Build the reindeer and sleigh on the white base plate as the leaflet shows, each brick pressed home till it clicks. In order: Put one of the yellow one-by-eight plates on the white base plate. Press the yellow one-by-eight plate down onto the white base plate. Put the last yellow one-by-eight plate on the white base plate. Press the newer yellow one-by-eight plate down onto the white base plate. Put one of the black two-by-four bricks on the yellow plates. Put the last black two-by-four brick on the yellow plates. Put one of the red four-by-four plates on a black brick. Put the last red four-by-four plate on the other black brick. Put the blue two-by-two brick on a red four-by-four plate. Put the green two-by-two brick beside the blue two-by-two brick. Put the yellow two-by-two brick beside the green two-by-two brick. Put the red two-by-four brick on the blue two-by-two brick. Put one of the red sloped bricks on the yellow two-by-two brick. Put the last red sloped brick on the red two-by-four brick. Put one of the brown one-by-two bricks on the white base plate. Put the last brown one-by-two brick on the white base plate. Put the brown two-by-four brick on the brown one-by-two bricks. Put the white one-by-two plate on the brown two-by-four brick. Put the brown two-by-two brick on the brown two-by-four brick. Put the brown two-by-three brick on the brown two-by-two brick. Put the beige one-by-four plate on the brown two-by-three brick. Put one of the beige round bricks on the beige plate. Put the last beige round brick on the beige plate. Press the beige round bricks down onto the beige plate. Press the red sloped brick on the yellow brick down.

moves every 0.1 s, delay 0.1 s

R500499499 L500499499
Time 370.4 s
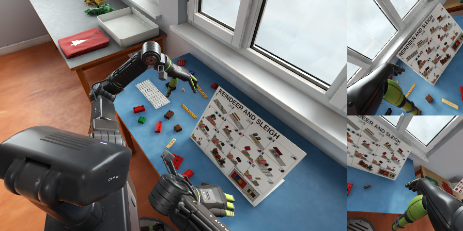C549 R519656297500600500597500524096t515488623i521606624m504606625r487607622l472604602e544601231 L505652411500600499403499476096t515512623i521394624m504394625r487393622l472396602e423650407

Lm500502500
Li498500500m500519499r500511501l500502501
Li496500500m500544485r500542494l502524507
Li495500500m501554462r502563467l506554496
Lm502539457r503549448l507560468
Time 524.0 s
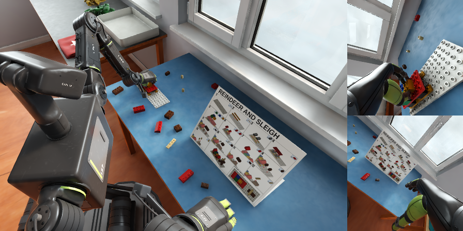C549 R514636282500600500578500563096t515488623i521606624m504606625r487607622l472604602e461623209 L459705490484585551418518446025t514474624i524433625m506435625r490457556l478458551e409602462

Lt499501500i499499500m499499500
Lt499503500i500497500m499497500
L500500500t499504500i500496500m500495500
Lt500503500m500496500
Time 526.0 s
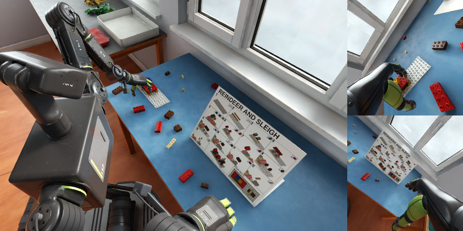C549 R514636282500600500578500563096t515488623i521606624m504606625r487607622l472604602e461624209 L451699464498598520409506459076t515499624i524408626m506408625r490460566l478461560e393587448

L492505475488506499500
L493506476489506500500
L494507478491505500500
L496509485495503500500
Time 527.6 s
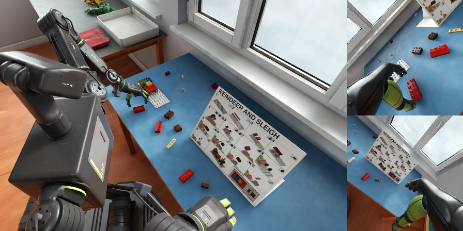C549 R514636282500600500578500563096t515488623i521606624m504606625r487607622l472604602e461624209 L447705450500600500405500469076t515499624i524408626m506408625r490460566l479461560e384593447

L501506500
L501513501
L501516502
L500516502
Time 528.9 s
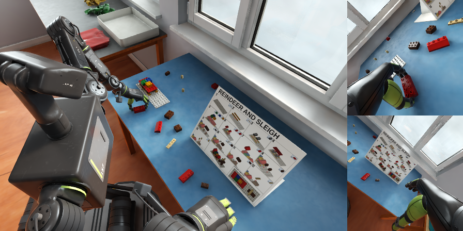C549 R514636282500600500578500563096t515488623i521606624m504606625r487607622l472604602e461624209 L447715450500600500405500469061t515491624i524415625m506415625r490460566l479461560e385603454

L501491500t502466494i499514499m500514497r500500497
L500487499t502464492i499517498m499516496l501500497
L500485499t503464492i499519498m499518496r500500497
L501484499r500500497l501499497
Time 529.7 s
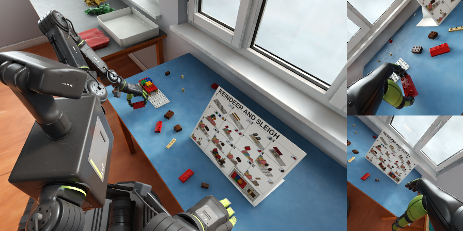C549 R514636282500600500578500563096t515488623i521606624m504606625r487607622l472604602e461623209 L447706450500600500405500469057t515488624i524416626m506416625r490460560l479460554e383594448

L501500500
L501499501l500499498
L501494505
L501489511500499500500r500499499l500499499
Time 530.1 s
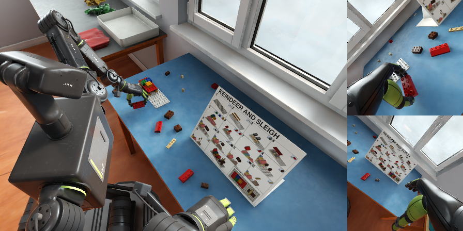C549 R514636282500600500578500563096t515488623i521606624m504606625r487607622l472604602e461624209 L447706451500600500405500469057t515488624i524416626m506416625r490459557l478460552e383594448

L501488520500497500500
L502490528500496500500
L502491536500495500500r500499499l500499500
L502491542500494500500
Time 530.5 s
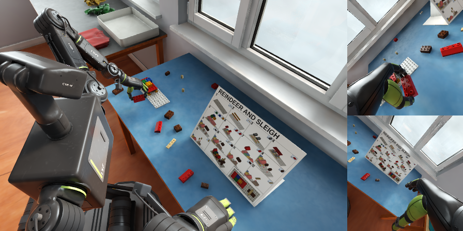C549 R514636282500600500578500563096t515488623i521606624m504606625r487607622l472604602e461623209 L447702460500600500406500465057t515488624i524416626m506416625r490458556l478459551e382592445

L502491545500494500500
L502491546500493500500
L502491547500493500500
L502493546500493500500
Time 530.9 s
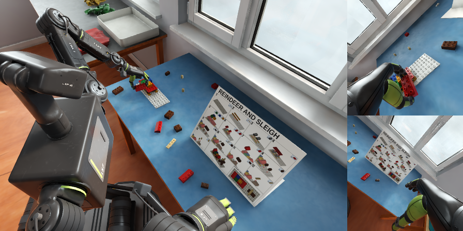C549 R514636282500600500578500563096t515488623i521606624m504606625r487607622l472604602e461624209 L447698480501600499410500456057t515488624i524416626m506416625r490457556l478458551e383592446

L502495542500493500500
L502496538501494500500
L501499533501495500500
L501503529500496500500e504514511
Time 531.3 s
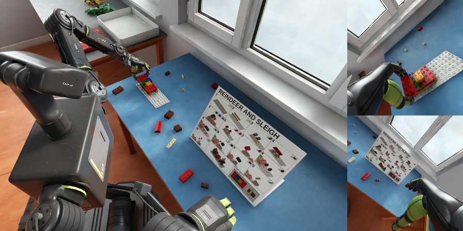C549 R514636282500600500578500563096t515488623i521606624m504606625r487607622l472604602e461624209 L448696498501600499415500448057t515488624i524416626m506416625r490457556l478458551e387594450

L501508521500497500500
L501512513501498500500
L501513505
L501510501
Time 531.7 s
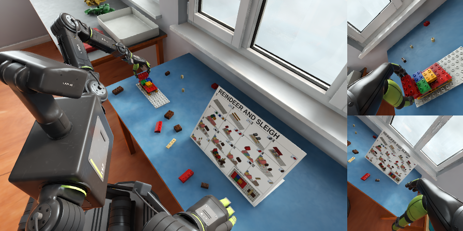C549 R514636282500600500578500563096t515488623i521606624m504606625r487607622l472604602e461623209 L448701507501600499417500444057t515488624i524416626m506416625r490457556l478458551e389600455

hold
L501500499
hold
hold
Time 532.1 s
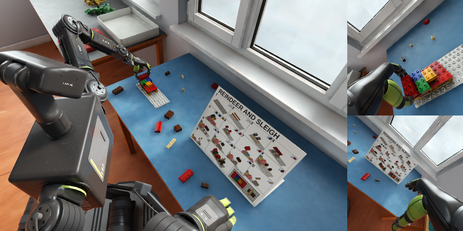C549 R514636282500600500578500563096t515488623i521606624m504606625r487607622l472604602e461623209 L448703507501600500417500444057t515488624i524416626m506416625r490457556l478458551e389602456

hold
hold
L500499499
hold
L500498499
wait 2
L501499499
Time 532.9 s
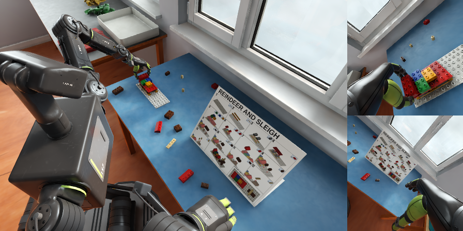C549 R514636282500600500578500563096t515488623i521606624m504606625r487607622l472604602e461623209 L448703507501600500417501444057t515488624i524416626m506416625r490457556l478458551e389602456

L502500497
L504501495
L504502495500501500500
L502502497
L501503499
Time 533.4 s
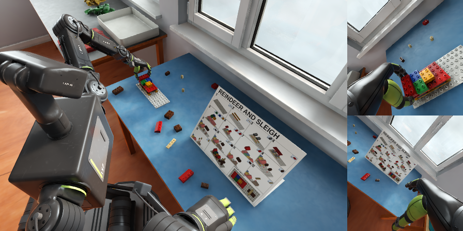C549 R514636282500600500578500563096t515488623i521606624m504606625r487607622l472604602e461623209 L449703505501600500417501445057t515488624i524416626m506416625r490457556l478458551e390602456

L501503499
L501503499
L501504499
L501505499
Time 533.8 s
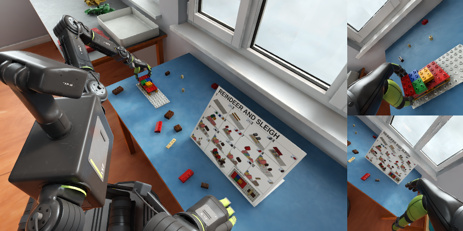C549 R514636282500600500578500563096t515488623i521606624m504606625r487607622l472604602e461623209 L449705505501600500416501445057t515488624i524416626m506416625r490457556l478458551e390603456

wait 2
L501506499
L501507498
L501509498
L501512498
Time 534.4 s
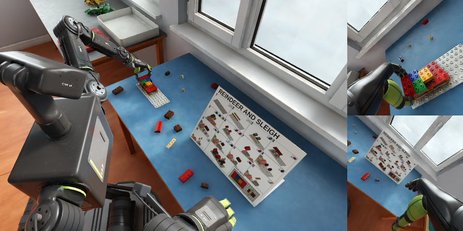C549 R514636282500600500578500563096t515488623i521606624m504606625r487607622l472604602e461623209 L449705505501600500417501445057t515489624i524416626m506416625r490457556l478458551e390604457

L501514497
L502516497
L502515497
L501515497
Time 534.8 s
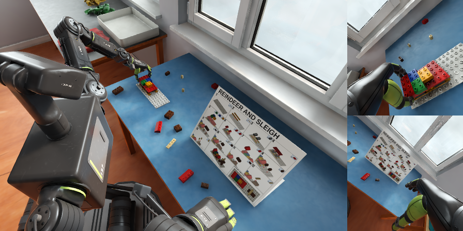C549 R514636281500600500578500563096t515488623i521606624m504606625r487607622l472604602e461623209 L449706505501600501417502445057t514489624i524417625m506416625r490457556l478458551e390605457

hold
hold
hold
L501509498
L500505499
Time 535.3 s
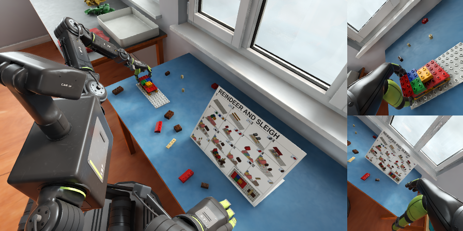C549 R514636281500600500578500563096t515488623i521606624m504606625r487607622l472604602e461623209 L449707505502600501417502445057t514489624i524417625m506417625r490457556l478458551e390605458

L500502499
L500499499t502472495i499513499m500513498
L500499499t500490500i499504500m500505500
Lt500501500i500499500m500499500
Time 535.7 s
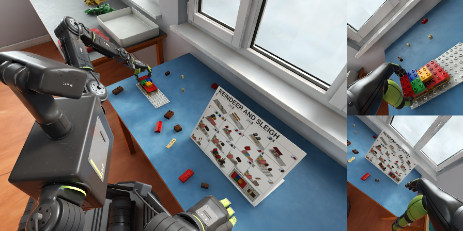C549 R514636282500600500578500563096t515488623i521606624m504606625r487607622l472604602e461623209 L449707505501600500416501445058t514489624i524416625m506416625r490457556l478458551e390605457

Lt500503500i500497500m500497500
Lt500504500i500495500m500495500
L500499500t500507500i500494500m500494500r500500503l501502502
Lt500504500i500498500m500497500r500501504l500501503
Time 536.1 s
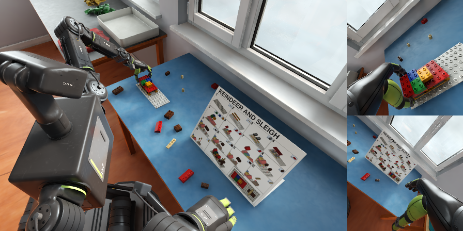C549 R514636282500600500578500563096t515488623i521606624m504606625r487607622l472604602e461623209 L449707505501600500416501445065t514493625i524413626m506413625r490457556l478458551e390605457

Lt501501500i500501500m500501500r500502507l501502506
Lt501498500r500501504
Lr500500503l500500502
L501498499t500499500r500500502l500500502
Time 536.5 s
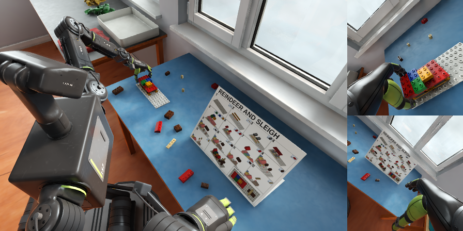C549 R514636282500600500578500563096t515488623i521606624m504606625r487607622l472604602e461623209 L449707505501600500416501445070t515496625i524411626m506411625r490459562l479461557e390605457

L501492499
L501485498r500500502
L502481491500502501500r500500502l500500501
L505480484500505500500t500504500i500496500m500496500
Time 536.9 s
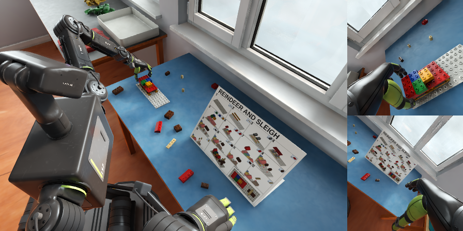C549 R514636282500600500578500563096t515488623i521606624m504606625r487607622l472604602e461623209 L449704505501600500416500445068t515495625i524411626m506412625r490459565l479461559e390602456

L507485478500511500500r500501501
L508492474500516500500
L508497474500517500500
L507499475500517500500
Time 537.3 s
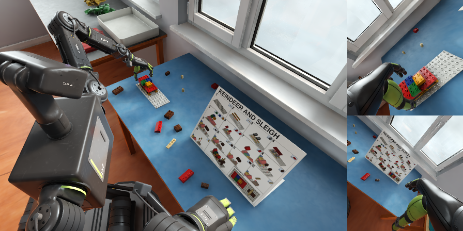C549 R514636282500600500578500563096t515488623i521606624m504606625r487607622l472604602e461623209 L452698496500600500409500458076t515499625i524408626m506408625r490460566l478461559e387598453

L507500476500518500500
L508501476500518500500
L508501476500517500500e493510501
L507501478500517500500
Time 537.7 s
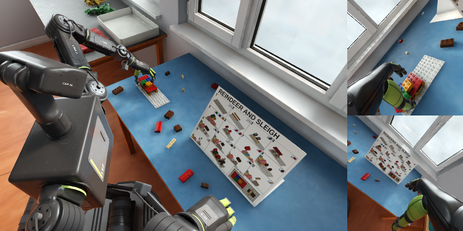C549 R514636282500600500578500563096t515488623i521606624m504606625r487607622l472604602e461623209 L455698486500600500401500484076t515499625i524408626m506408625r490460566l478461559e384600452

L506501478499517500500
L507500478499517500500
L507500479500518500500
L507501479500518500500
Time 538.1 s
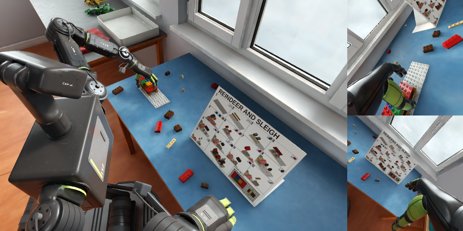C549 R514636282500600500578500563096t515488623i521606624m504606625r487607622l472604602e461623209 L458698476500600500400500510076t515499625i524408626m506408625r490460566l478461559e382604453

L507501479500517500500
L506500480500517500500
L506500480500517500500
L507501479500517500500
